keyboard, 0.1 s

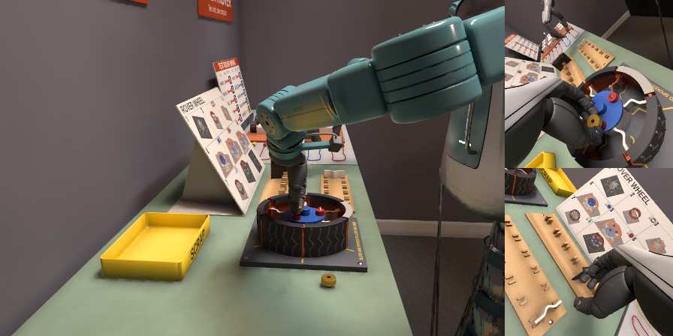R 206 278 1245, 0 100 0, -98 0 -21, 24, tips 15 27 124, 24 66 125, 6 66 125. L 77 307 805, 0 100 -2, -14 -2 -99, 16, tips 15 -31 124, 24 -63 125, 7 -63 125. Base. Camera 387, -1 27 96, 100 2 0

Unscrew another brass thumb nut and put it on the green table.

L> d1 q8 x15
